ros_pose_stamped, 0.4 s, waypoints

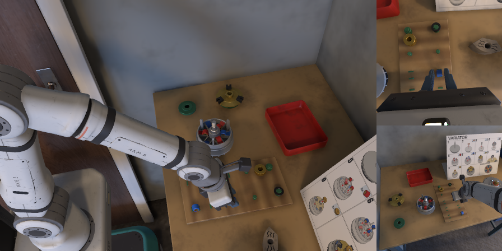R 540 -41 36, 38 1 -92, 1 -100 0, 24. Camera 435 -421 829, 3 63 -78, 98 -16 -9
pose: {position: {x: 0.5403, y: -0.0408, z: 0.0360}, orientation: {x: -0.981, y: -0.004, z: -0.195, w: 0.002}}
gripper: {position: 0.0240}

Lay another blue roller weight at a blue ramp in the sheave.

pose: {position: {x: 0.5405, y: -0.0406, z: 0.0306}, orientation: {x: -0.981, y: -0.003, z: -0.195, w: 0.001}}
gripper: {position: 0.0000}
